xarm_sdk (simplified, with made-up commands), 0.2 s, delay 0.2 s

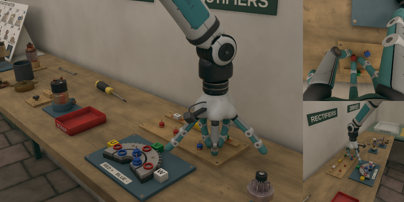R 650 -111 848, 0 0 -100, 71 71 0, 24, tips 0 -20 146, 111 -36 131, 12 15 147, -11 16 146, -112 -37 129. Camera 98 -645 1309, 52 76 -40, 81 -59 -5
arm.set_servo_cartesian([649.8, -110.8, 847.7, 180.0, 0.2, 135.0])
arm.set_gripper_position(126)
arm.move_thumb(0.0, -19.9, 146.5)
arm.move_index(111.4, -36.0, 130.7)
arm.move_middle(11.8, 15.5, 147.1)
arm.move_ring(-11.3, 16.4, 146.3)
arm.move_little(-112.3, -36.7, 129.0)

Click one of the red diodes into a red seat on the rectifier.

arm.set_servo_cartesian([649.8, -110.9, 847.7, 180.0, 0.2, 135.0])
arm.set_gripper_position(66)
arm.move_thumb(0.0, -13.7, 146.5)
arm.move_index(113.3, -36.6, 128.6)
arm.move_middle(7.8, 10.5, 146.1)
arm.move_ring(-8.5, 11.6, 146.4)
arm.move_little(-111.9, -36.8, 129.1)
